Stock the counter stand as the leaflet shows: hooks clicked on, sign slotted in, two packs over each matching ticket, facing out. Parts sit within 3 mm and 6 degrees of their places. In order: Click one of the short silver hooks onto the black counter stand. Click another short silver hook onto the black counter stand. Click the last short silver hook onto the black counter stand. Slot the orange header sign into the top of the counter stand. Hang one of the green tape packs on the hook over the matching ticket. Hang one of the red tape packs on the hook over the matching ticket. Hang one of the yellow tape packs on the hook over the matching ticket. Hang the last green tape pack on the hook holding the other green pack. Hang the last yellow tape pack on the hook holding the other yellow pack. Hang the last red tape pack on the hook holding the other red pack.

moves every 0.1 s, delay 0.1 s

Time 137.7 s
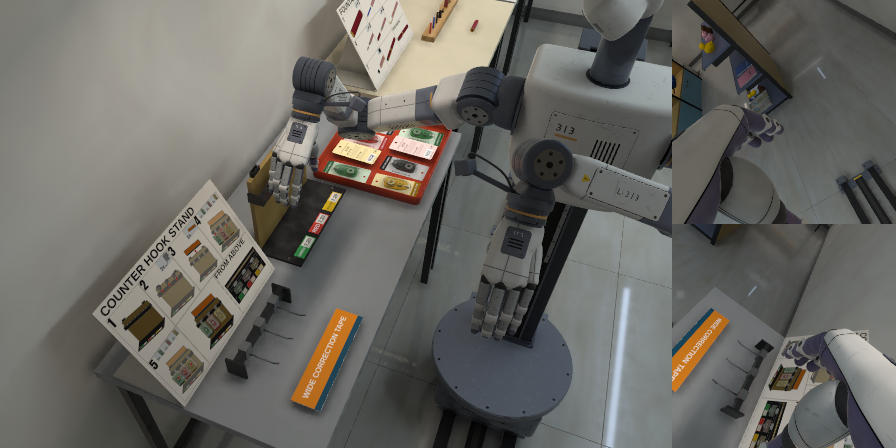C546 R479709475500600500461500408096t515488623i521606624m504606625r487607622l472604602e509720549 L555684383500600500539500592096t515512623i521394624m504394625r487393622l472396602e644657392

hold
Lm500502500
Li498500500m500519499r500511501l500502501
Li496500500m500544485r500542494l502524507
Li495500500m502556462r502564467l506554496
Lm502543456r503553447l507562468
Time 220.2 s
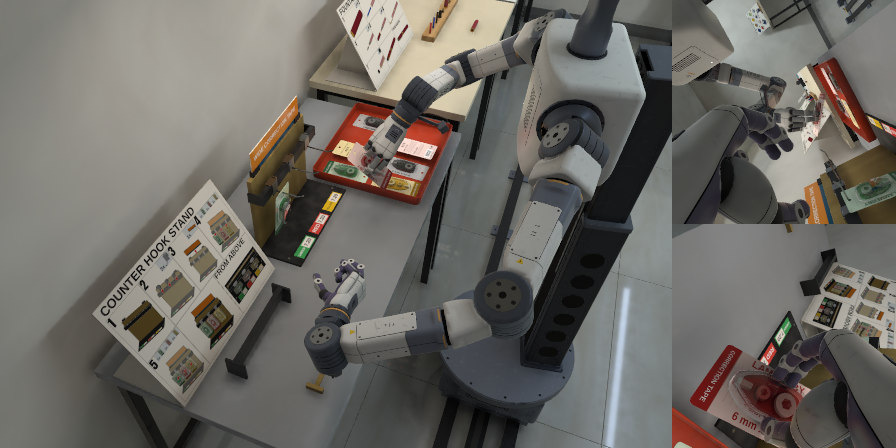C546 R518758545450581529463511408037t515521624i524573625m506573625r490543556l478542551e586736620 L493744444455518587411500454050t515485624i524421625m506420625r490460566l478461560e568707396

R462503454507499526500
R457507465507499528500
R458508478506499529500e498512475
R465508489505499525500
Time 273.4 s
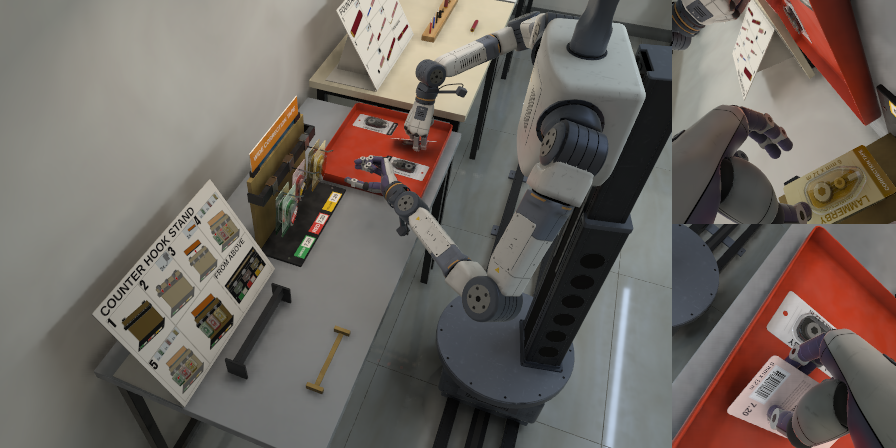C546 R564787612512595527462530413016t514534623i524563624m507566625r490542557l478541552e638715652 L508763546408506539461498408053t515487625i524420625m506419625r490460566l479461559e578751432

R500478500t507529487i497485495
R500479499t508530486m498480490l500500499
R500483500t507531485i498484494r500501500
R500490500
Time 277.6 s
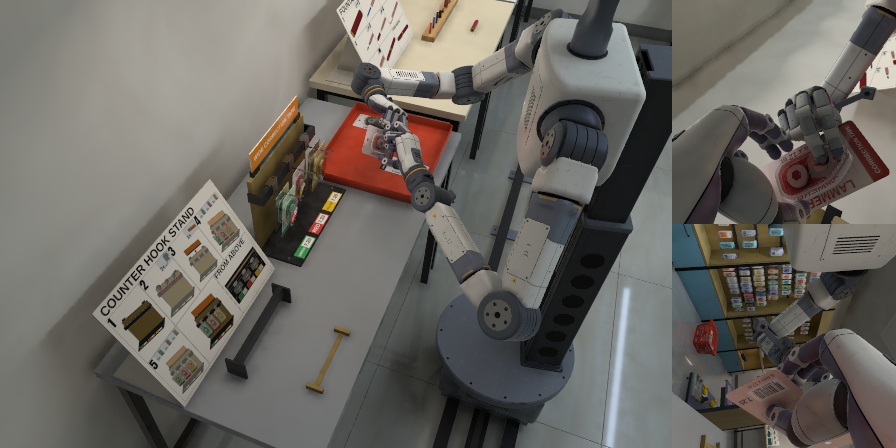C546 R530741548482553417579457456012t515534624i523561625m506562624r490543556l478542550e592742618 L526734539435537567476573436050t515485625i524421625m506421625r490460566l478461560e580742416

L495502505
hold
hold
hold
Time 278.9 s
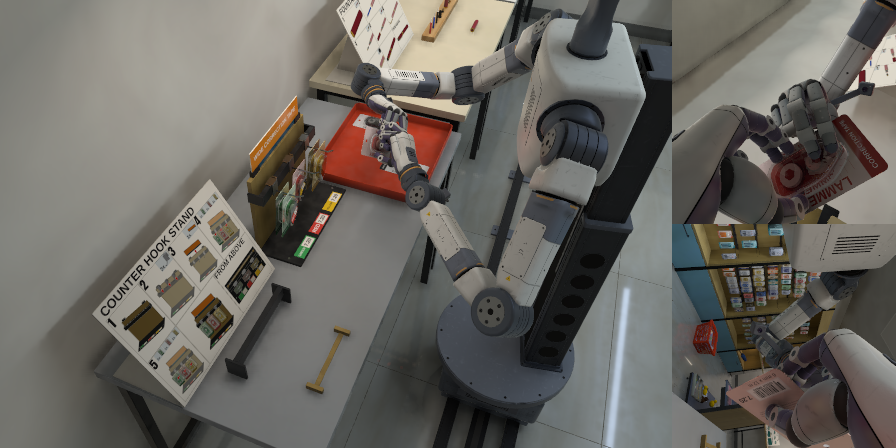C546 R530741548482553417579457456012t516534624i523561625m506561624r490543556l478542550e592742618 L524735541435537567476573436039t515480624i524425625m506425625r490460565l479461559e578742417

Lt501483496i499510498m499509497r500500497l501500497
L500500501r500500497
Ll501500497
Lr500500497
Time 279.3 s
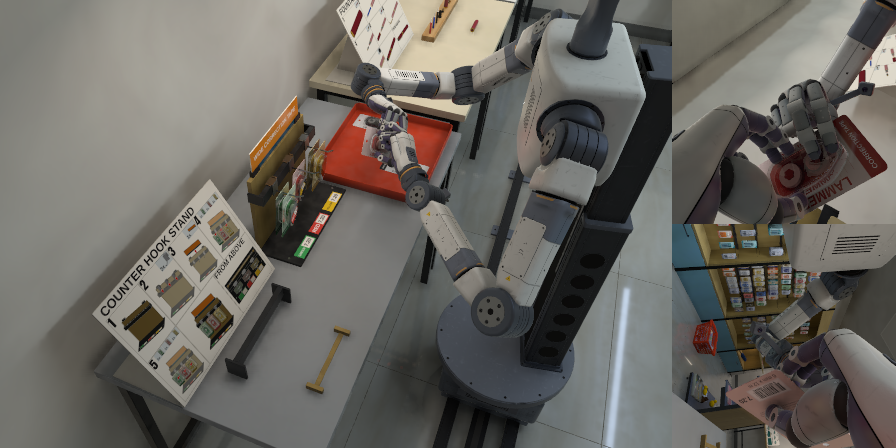C546 R530741548482553417579457456012t516533623i524560624m506561624r490543556l478542550e592742618 L524735541435537567476573436038t515479624i524426625m506426625r491460561l480461555e578743417

hold
Lm500508498r499500497l500500498
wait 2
Rt499507498i500498499m500497499 Lt502473492i499514497m500513496r500499499l500499499
Rt500499500i500499500m500499500 Lt504461486i498521495m500519494
Rt500498500i500502500m500502500 Lt504461485m499520493r500499499
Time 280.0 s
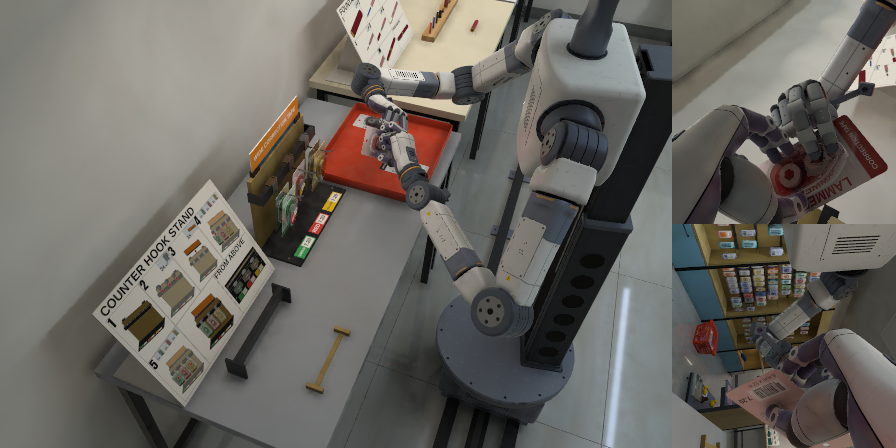C546 R530741548482553417579457456013t516533624i524561624m506561624r490543556l478542550e592742618 L524735541435537567476573436038t515479624i524426625m506426625r490460558l479461552e578743417

Rt500496500i500504500m500504500 Lt504461485r500499499l500499499
Rt499491500i500511500m500511500r500499502l500499501 Lt504463486i498519495m499518494
Rt499489500i500510501m500509501r500497503l501497503 Lt503467489i498517496m500516495r500499499l500499499
Rt500492500r500498506l501498504 Lt503472491i498515497m500514496r500499499
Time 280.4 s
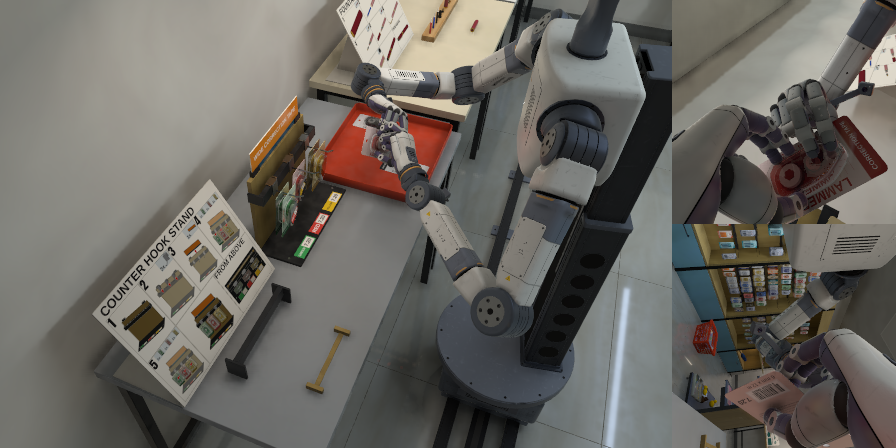C546 R530741548482552417579457456027t515526624i524568624m506568624r490542556l478542551e592742618 L524735541435537567476573436037t515478624i524427625m506427625r490459557l478459551e578743417

Rm500502501r500499504l501498506 Lt502476493i498513497m500512496l500499500
Ri500501500r500500503 Lt502479495i499511498m499510497r499499499
Rr500500502l500500504 Lt502482496i499510498m500509498
Rr500500502l500500502 Lt502483496
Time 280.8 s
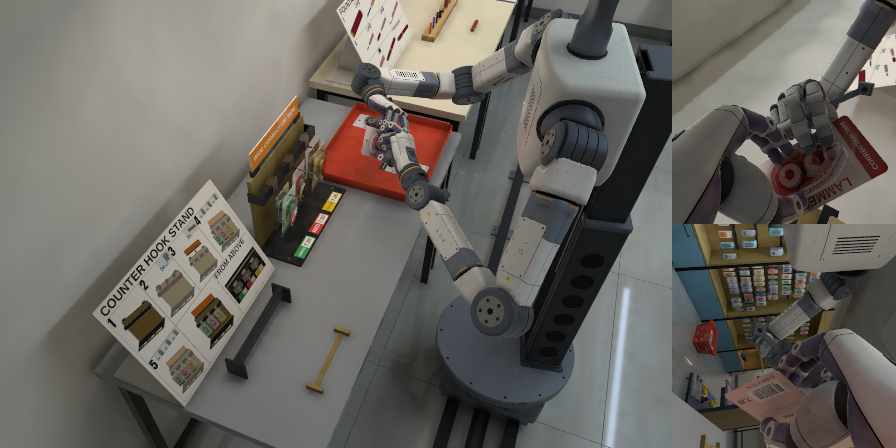C546 R530741548482553417579457456037t515520624i524572625m506572625r490541562l478539557e592742618 L524735541435537567476573436038t515479624i524426625m506427625r490458556l478458551e578743417

Rm500501500r500500502 Li499509498
R500499501r500500502l501500501 Lt502478495i499511498m499510497
R501498502r500500502 Lt502474493i499513497m499512496
R502496505r500500502 Lt502472492i499514497m499513496
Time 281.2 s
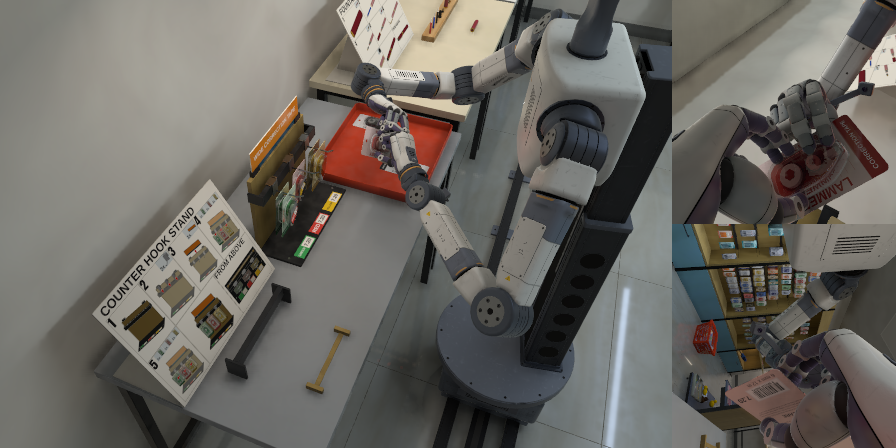C546 R530741548482553417579457456037t515520624i524573625m506573625r490541564l478539559e592742618 L524735541435537567476573436038t516479624i524426625m507427625r489457556l478458551e578743417

R503493508l500500501
R503488513
R505484517500500501500
R507482523500503503500 Lt502473492
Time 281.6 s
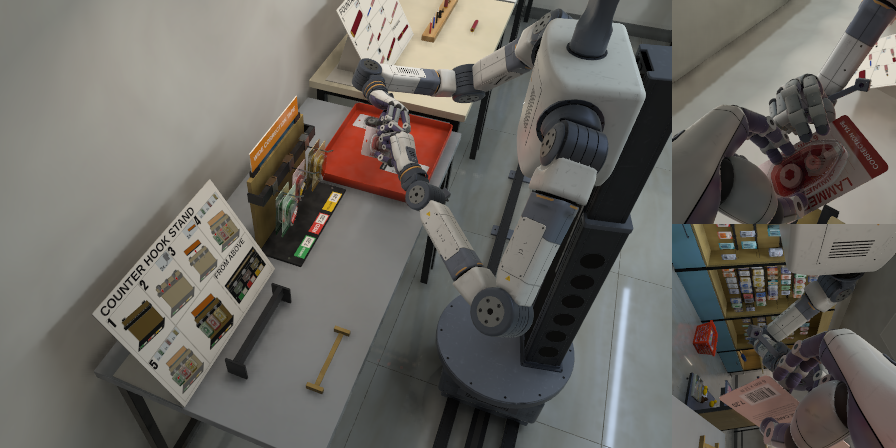C546 R531739551482553417579457456038t515520624i524573625m506573625r490540566l479539560e593741620 L524735541435537567476573436037t516479624i524427625m506427625r489457556l478458551e578743417

R511483528501509507500 L500500499500499501500
R515490535501517513500t500494500i500507500m500506500e547497531 L498503496496499503500
R520500541502524519500 L493508492490498505500
R523511544502528522500e590496531 L485515486484497508500t502474493
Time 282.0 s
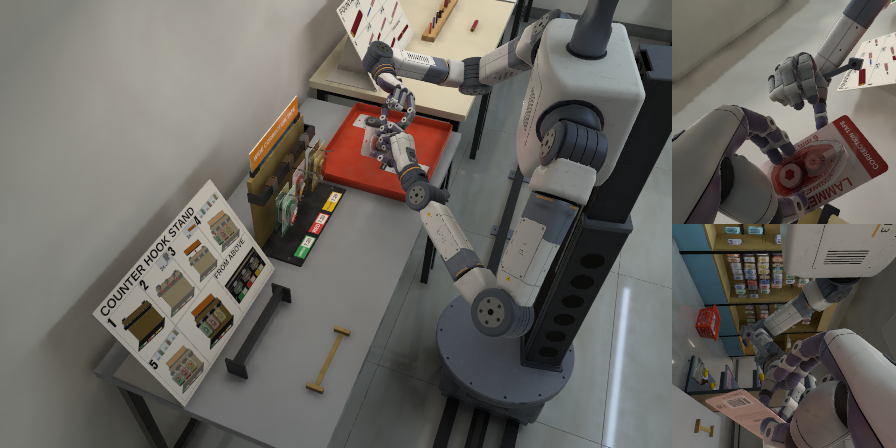C546 R534732562468551420577464447039t515520624i524574625m506574625r490540566l479539560e602739629 L524735540434537566475572435037t515479624i524427625m506427625r489457556l478458551e579742417

R523519542501529522500e595496518 L477521481480496511500
R521523538501528522500 L470526478477497513500t502475493i498513497m500512496
R518525533502528522500 L462530477474498516500t502476493
R516524527503528522500 L456533479473500518500t502476494i499512498
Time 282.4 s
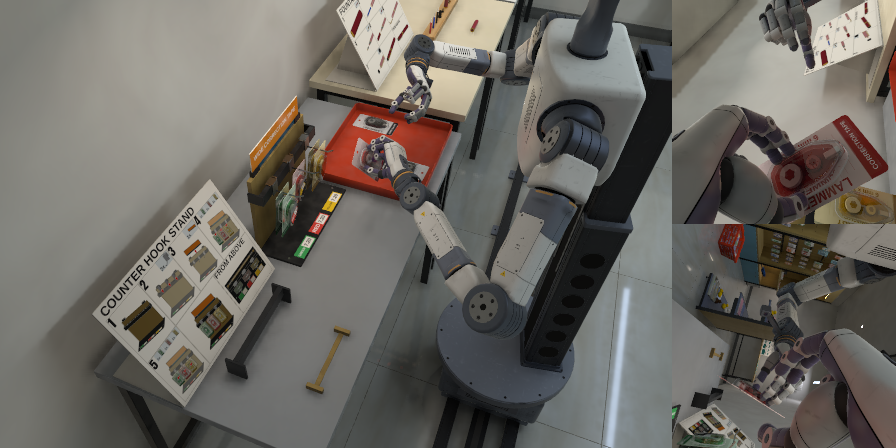C546 R541738579428537441559486420050t515515624i524579625m506579625r490540566l479539560e636738636 L516743533426542553470550419037t515479624i524427625m506427625r489457556l478458551e570732411

R512518518502523517500 L454531485473501519500t502477494m499511497
R507511510501516512500 L457526493476502517500
R502505504 L465517500481502513500
R500503502500503502500 L475511503487502509500
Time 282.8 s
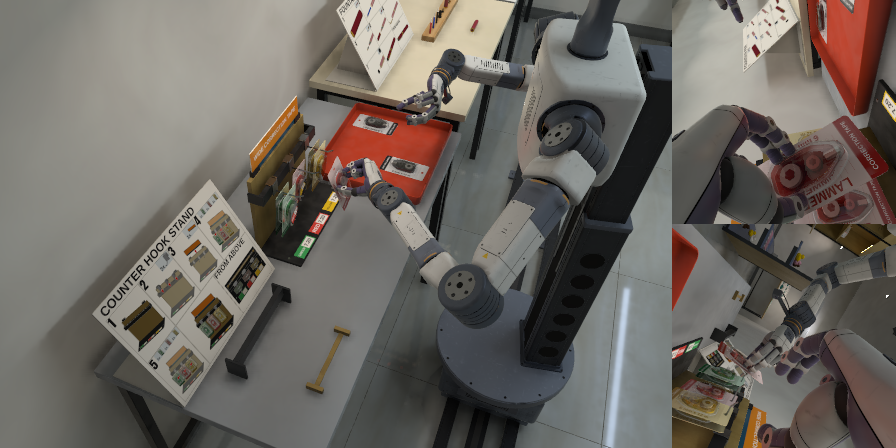C546 R545744588407517469532500405050t515514624i524579625m506579625r490540566l479539560e661743622 L497755527416538538461507408037t516479624i524426626m506427625r489457556l478458551e553716412

L488505503494501505500t501478494
L496502501
R501499499
hold
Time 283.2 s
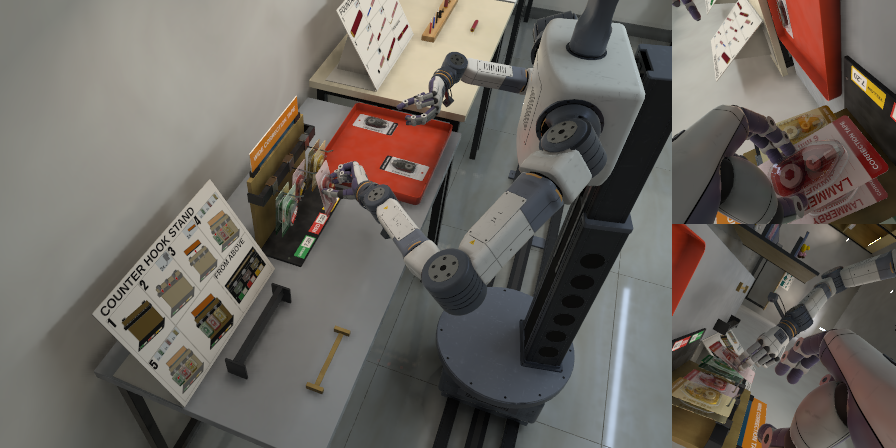C546 R545744588406516470531500405050t515514624i524579625m506579625r490540566l479539560e661744622 L492757527414536536460497408037t515479624i524427626m506427625r489457556l478458551e550714414

hold
L499501501
L498502501501501500500
L496504501501502499500
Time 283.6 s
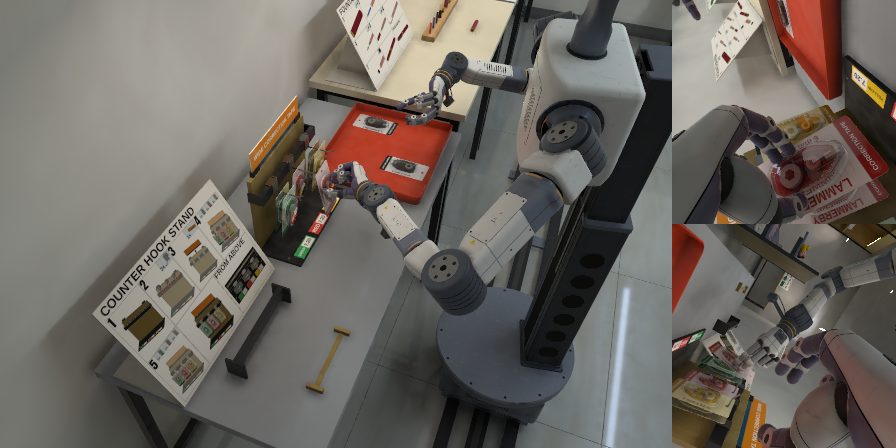C546 R545744588406517470531500405050t515514624i524579625m506579625r490540566l479539560e661743622 L492757527414536536460497408037t515479624i524427626m506427625r489457556l478458551e550715414

L494505502
L492505503500501499500
L491507504
L490507505500500501500
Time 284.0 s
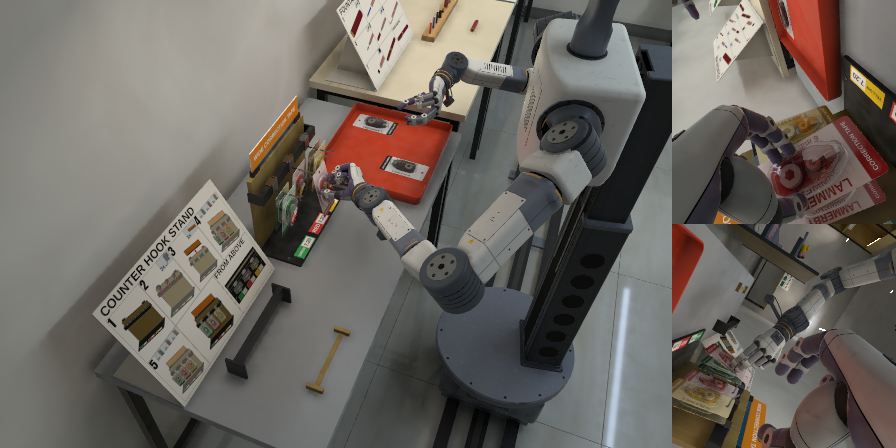C546 R545744588406517470531500405050t515514624i524579625m506579625r490540566l479539560e661743622 L490759528415536538458498409037t515479624i524427626m506427625r489457556l478458551e549715416

L490508505501500503500
L489506505503500507500
L488506505504500510500
L487505505505500513500
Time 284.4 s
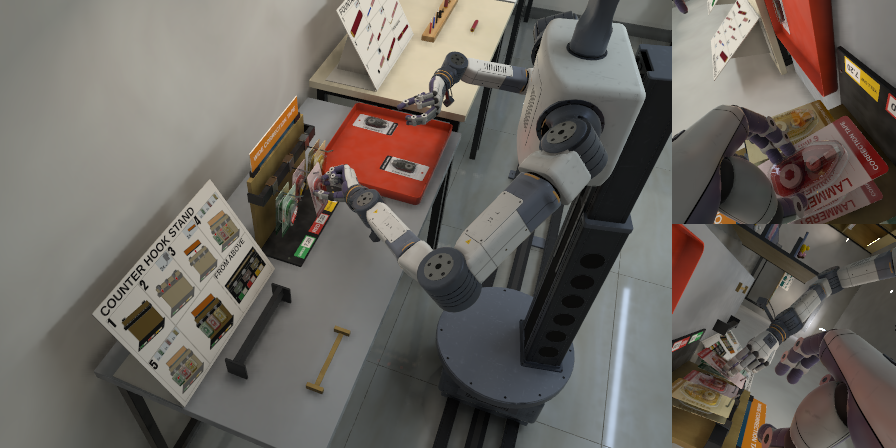C546 R545744588406517470531500405050t515514624i524579625m506579625r490540566l479539560e661743622 L486761530414533539458498409037t515479624i524427626m506427625r489457556l478458551e550719419

L486505506506500514500
L487505505506500514500
L488504504505500512500
L492503503503500508500
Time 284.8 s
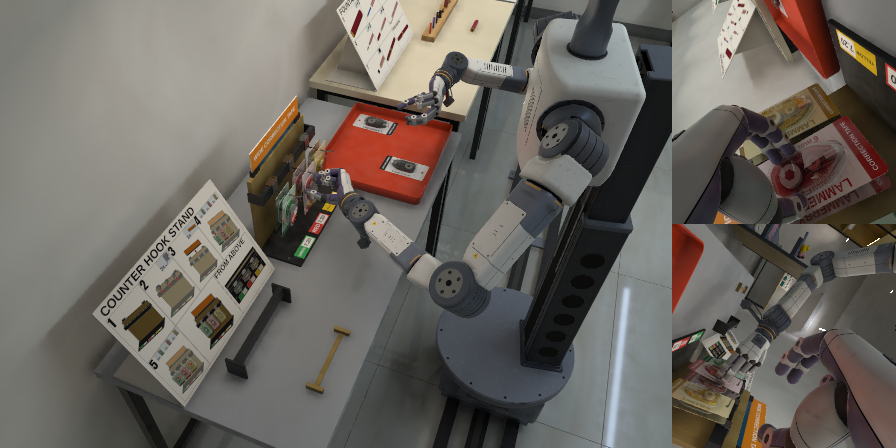C546 R545744588406517470531500405050t515514624i524579625m506579625r490540566l479539560e661743622 L480762533410512541459497409037t515479624i524427626m506427625r489457556l478458551e560738427

hold
hold
hold
Lt502484497i499508499m500508498
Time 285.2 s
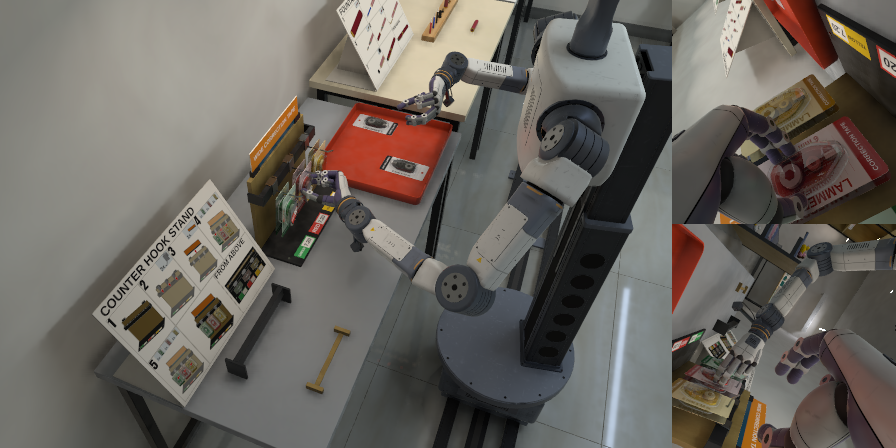C546 R545744588406517470531500405050t515514624i524579625m506579625r490540566l479539560e661743622 L478763533409507541459497409037t515479624i524427626m506427625r489457556l478458551e562740429

Lt500495499i500502499m500502499
L500500500t500501500i500499500m500499500
Lt500503500i500497500m500496500
Lt500505500i500495500m500495500r500500501
Lt500506500i500494500m500493500r501502503l500500503
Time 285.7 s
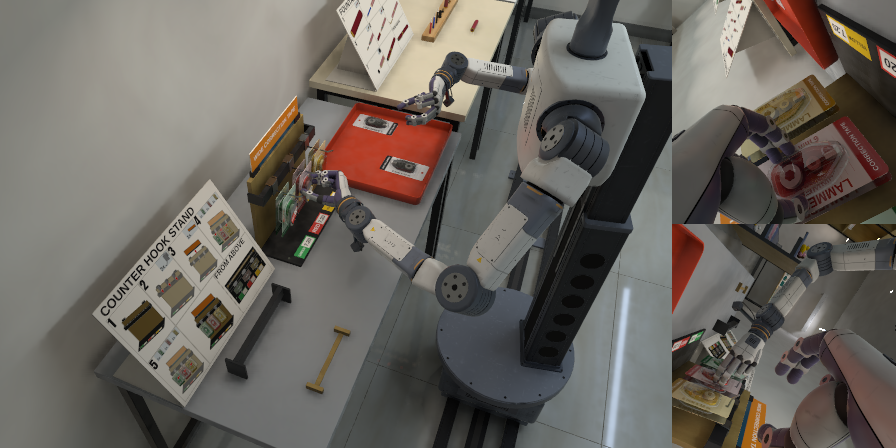C546 R545744588406517470531500405050t515514624i524579625m506579625r490540566l479539560e661743622 L479763533409507541459497409043t515482624i524424626m506424625r489457556l478458551e562740428

Lt500504500i500496500m500497500r500502506l501502505
Li500499500r500501504l501503505
Lr500500503l501502504
Lt500499500r500500502l500500503
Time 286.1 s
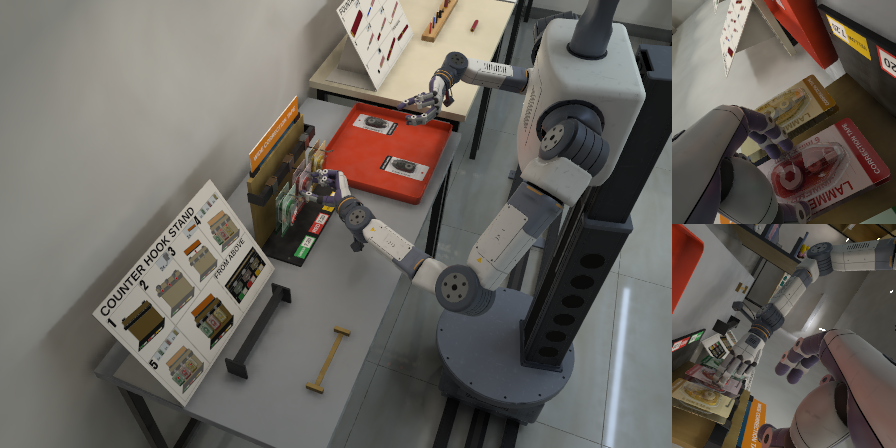C546 R545744588406517470531500405050t515514624i524579625m506579625r490540566l479539560e661743622 L479763533409507541459497409052t515486624i524420626m506420625r490459561l479461556e561740428

Lr500500502l500500502
L501500500r500500502l500500502
L502500499r500500502
L506500498r500500502
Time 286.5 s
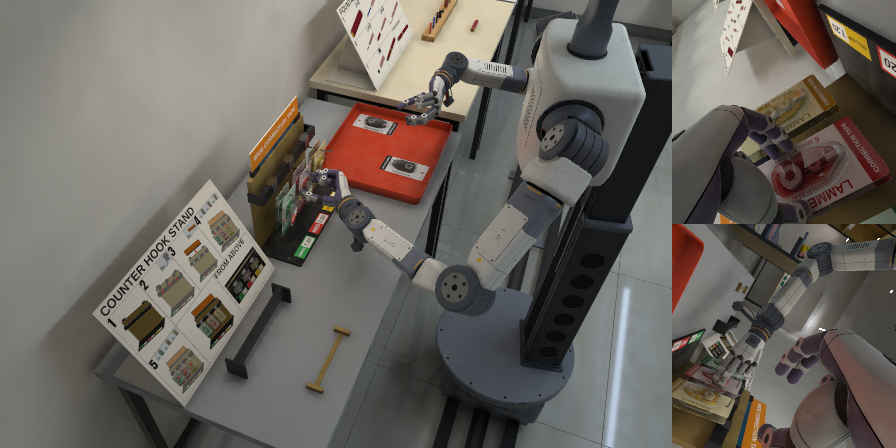C546 R545744588406517470531500405050t515514624i524579625m506579625r490540566l479539560e661743622 L479763533409507541459497409051t515486624i524420626m506420625r490459564l478461559e562740428

L510500495t500502500i500499500m500499500r500500502
L518500492
L524500488
L531498481
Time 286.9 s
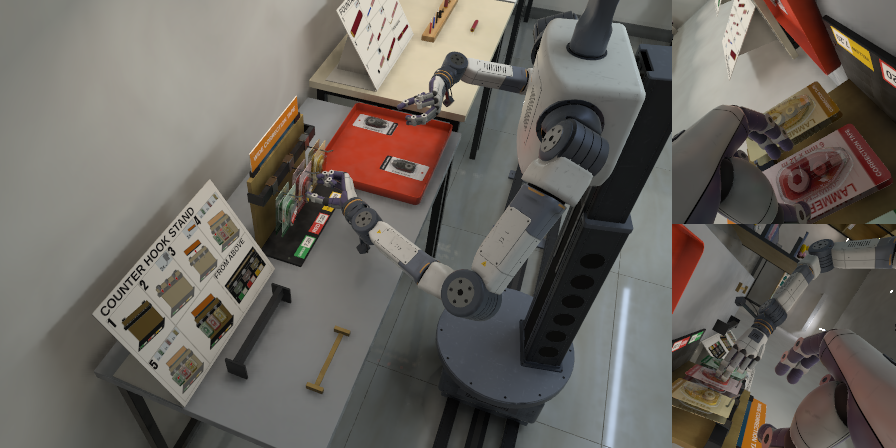C546 R545744588406517470531500405050t515514624i524579625m506579625r490540566l479539560e661743622 L484763531409507541459497409053t515487624i524420626m506420625r490459566l478461559e564740426

L535495471t500507500i500493500m500493500
L535492459t500513500i500486500m500486500
L532488450501500501500
L528485442t500508500
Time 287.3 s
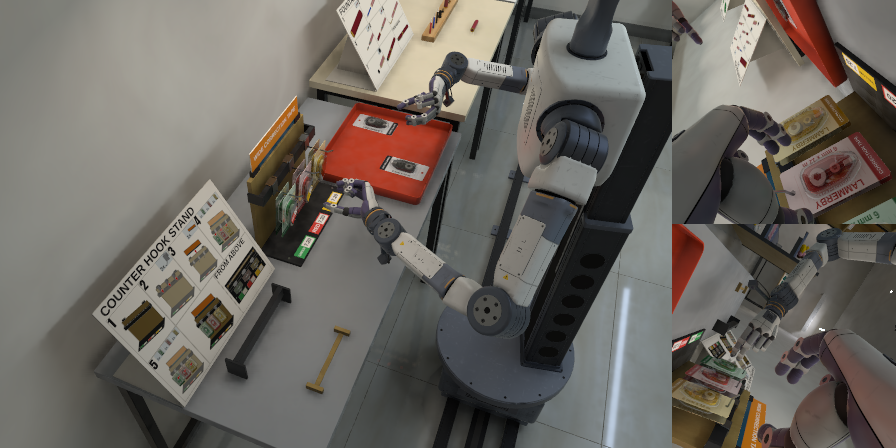C546 R545744588406517470531500405050t515514624i524579625m506579625r490540566l479539560e661743622 L498760516409507541459497409075t515498625i524408626m506408625r490459566l478461559e580737410

L524483440
L520483440
L516484444
L512488457
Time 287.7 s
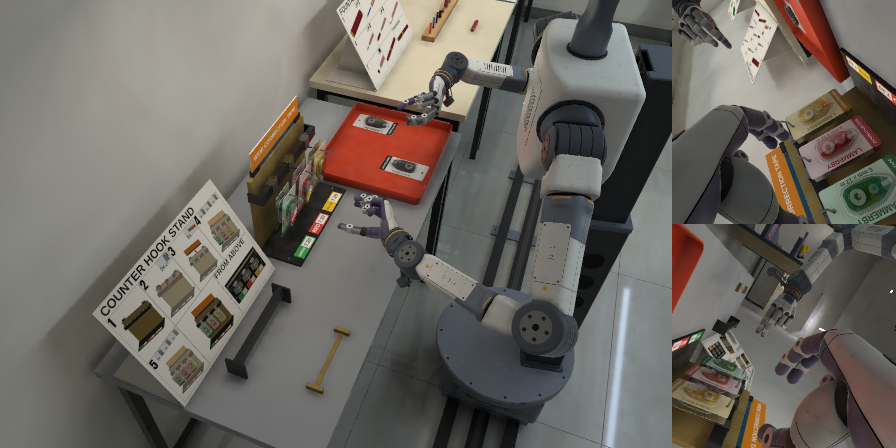C546 R545744588406517470531500405050t515514624i524579625m506579625r490540566l479539560e661744622 L507753493409507541458497409080t515501625i524406626m506406625r490459566l478461559e595726395

L507491471
L503496486
hold
L499500499
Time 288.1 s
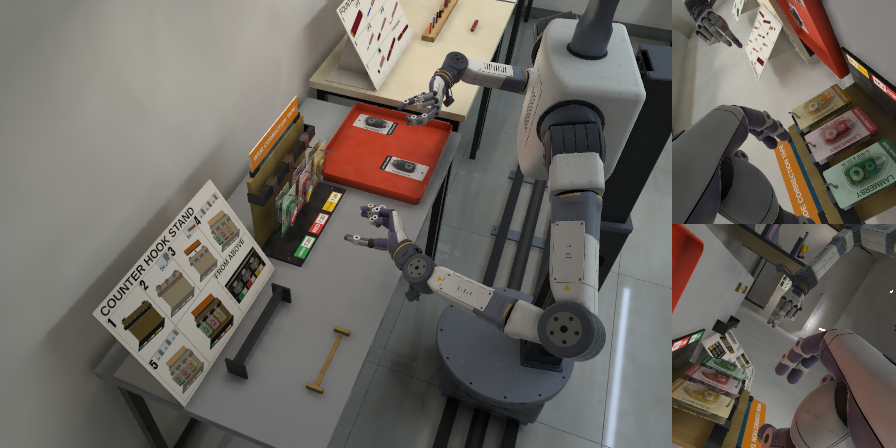C546 R545744588406517470531500405050t515514624i524579625m506579625r490540566l479539560e661744622 L509751486409506541459497409080t515501625i524406626m506406625r490459566l478461559e600721391

hold
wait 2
L500501500
hold
L500501499
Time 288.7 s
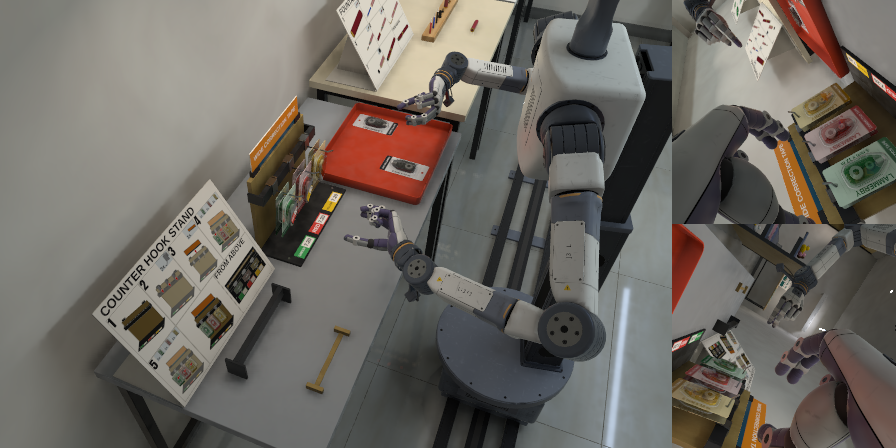C546 R545744588406517470531500405050t515514624i524579625m506579625r490540566l479539560e661743622 L509751486409506541459497409080t515501625i524406626m506406625r490459566l478461559e600721391

hold
hold
hold
hold
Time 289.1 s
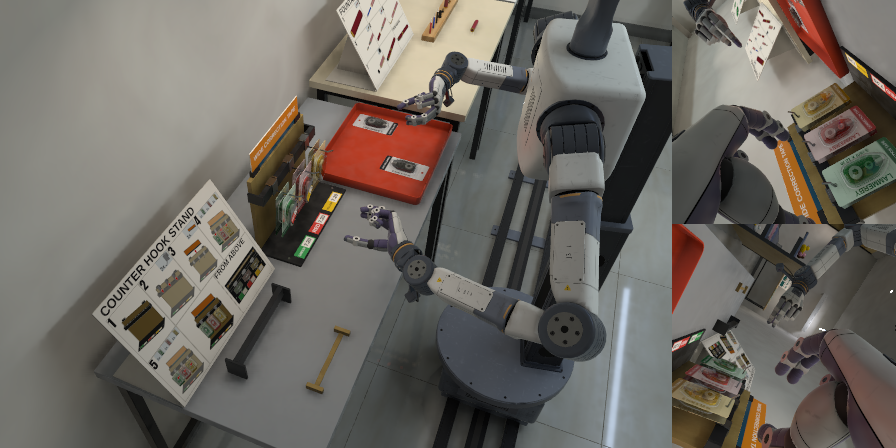C546 R545744588406517470531500405050t515514624i524579625m506579625r490540566l479539560e661743622 L509751485409506541459497409080t515501625i524406626m506406625r490459566l478461559e600721391

hold
hold
hold
hold
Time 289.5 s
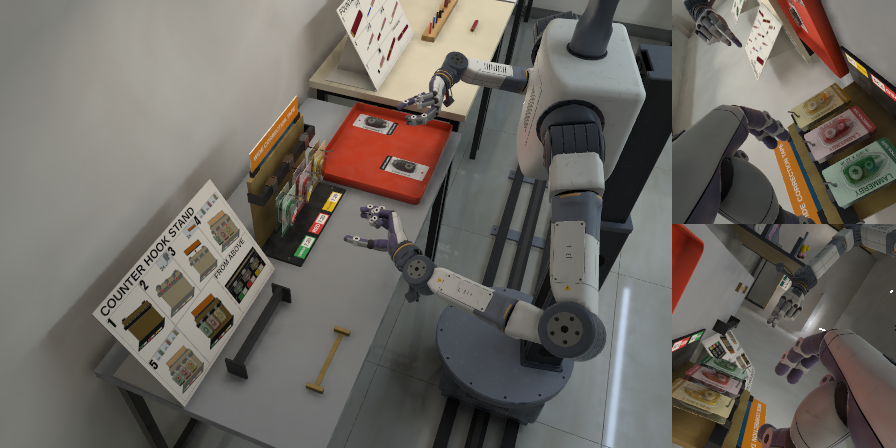C546 R545744588406517470531500405050t515514624i524579625m506579625r490540566l479539560e661743622 L509751485409506541459497409080t515501625i524406626m506406625r490459566l478461559e600721391

hold
hold
hold
hold
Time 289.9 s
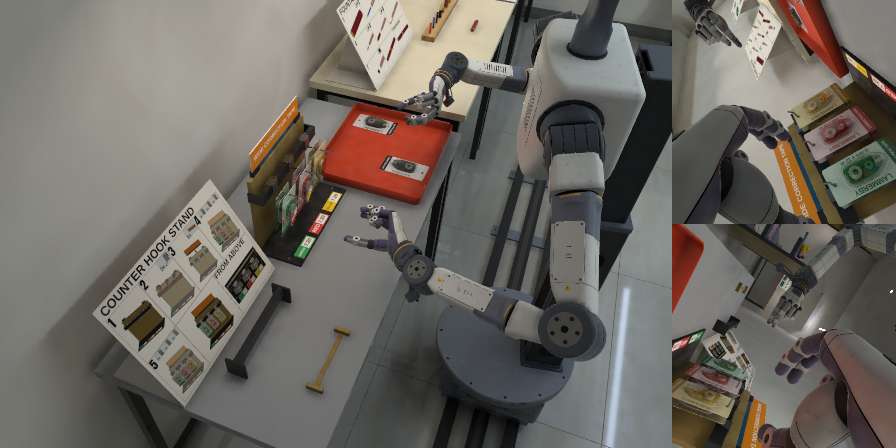C546 R545744588406517470531500405050t515514624i524579625m506579625r490540566l479539560e661743622 L509751485409506541459497409080t515501625i524406626m506406625r490459566l478461559e600721391

done
